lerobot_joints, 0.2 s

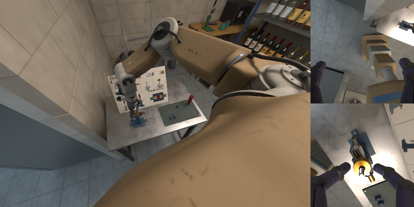R joints 92 9 -129 81 -52 8 -145, 413 -174 159, 0 0 -100, 62 -79 0, 40, tips 0 -29 146, 0 27 147. L joints 159 3 -145 78 -74 75 -132, 373 223 614, 0 0 -100, 0 -100 0, 126, tips 0 75 146, 0 -74 147. Torso joints 726. Base. Head -40 54. Camera 72 -47 736, 44 -38 -81, -65 -76 0
{"right_j1.pos": 92.4, "right_j2.pos": 9.5, "right_j3.pos": -129.4, "right_j4.pos": 80.8, "right_j5.pos": -51.6, "right_j6.pos": 8.1, "right_j7.pos": -144.9, "right_grip.pos": 31, "right_thumb_x.pos": 0.0, "right_thumb_y.pos": -28.7, "right_thumb_z.pos": 145.6, "right_index_x.pos": 0.0, "right_index_y.pos": 27.5, "right_index_z.pos": 147.0, "left_j1.pos": 159.3, "left_j2.pos": 3.3, "left_j3.pos": -145.2, "left_j4.pos": 78.4, "left_j5.pos": -74.5, "left_j6.pos": 75.2, "left_j7.pos": -131.7, "left_grip.pos": 100, "left_thumb_x.pos": 0.0, "left_thumb_y.pos": 74.5, "left_thumb_z.pos": 146.0, "left_index_x.pos": 0.0, "left_index_y.pos": -74.1, "left_index_z.pos": 146.5, "t1.pos": 726.2, "forward.pos": 0.0, "left.pos": 0.0, "turn_left.pos": 0.0, "pan.pos": -40.2, "tilt.pos": 54.3}

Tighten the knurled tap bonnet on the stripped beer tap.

{"right_j1.pos": 92.5, "right_j2.pos": 9.4, "right_j3.pos": -129.5, "right_j4.pos": 80.7, "right_j5.pos": -51.5, "right_j6.pos": 8.2, "right_j7.pos": -145.3, "right_grip.pos": 31, "right_thumb_x.pos": 0.0, "right_thumb_y.pos": -28.7, "right_thumb_z.pos": 145.6, "right_index_x.pos": 0.0, "right_index_y.pos": 27.4, "right_index_z.pos": 147.0, "left_j1.pos": 159.3, "left_j2.pos": 3.3, "left_j3.pos": -145.2, "left_j4.pos": 78.4, "left_j5.pos": -74.5, "left_j6.pos": 75.2, "left_j7.pos": -131.7, "left_grip.pos": 100, "left_thumb_x.pos": 0.0, "left_thumb_y.pos": 74.5, "left_thumb_z.pos": 146.0, "left_index_x.pos": 0.0, "left_index_y.pos": -74.0, "left_index_z.pos": 146.5, "t1.pos": 726.2, "forward.pos": 0.1, "left.pos": 0.1, "turn_left.pos": 0.0, "pan.pos": -40.2, "tilt.pos": 54.3}
